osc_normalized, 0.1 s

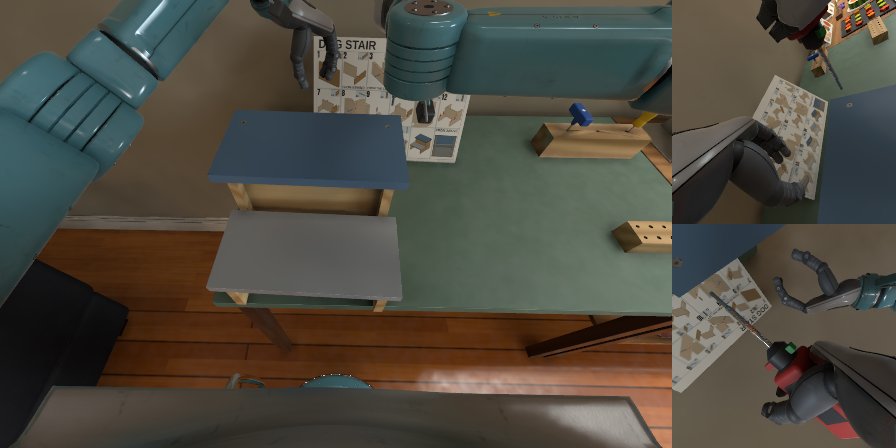R 626 -128 1222, 74 -67 -5, 67 74 -2, 0, tips 18 23 126, 20 41 105, 5 34 93. L 654 48 1096, 0 0 -100, -70 72 0, 40, tips 15 -19 124, 21 -74 125, 4 -75 125. Base. Camera 132 1 1372, 56 1 -83, 2 -100 0

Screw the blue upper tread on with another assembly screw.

[0.001, 0.001, 0.025, 0.000, 0.000, 0.000, 1.00, 0.000, 0.000, 0.000, 0.000, 0.000, 0.000, 0.000, 0.000, 0.000, 0.000, 0.000, 0.000, 0.000, 0.000, 0.000, 0.16, 0.000, 0.000, 0.000, 0.000, 0.000, 0.000, 0.000, 0.000, 0.000, 0.000, 0.000, 0.000]
